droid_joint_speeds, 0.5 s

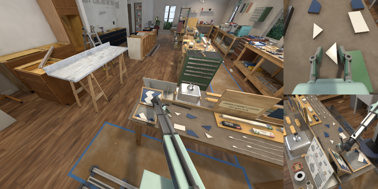R joints -22 75 171 158 -44 -99 -62, 745 107 824, -6 -76 -65, -100 7 0, 49. Torso joints 688. Base. Camera 35 196 1685, 71 23 -66, 31 -95 0

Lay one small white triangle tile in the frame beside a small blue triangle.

[0.00, 0.00, 0.000, 0.000, 0.00, 0.00, 0.00, 1.00, 0.000, 0.000, 0.000, 0.000]
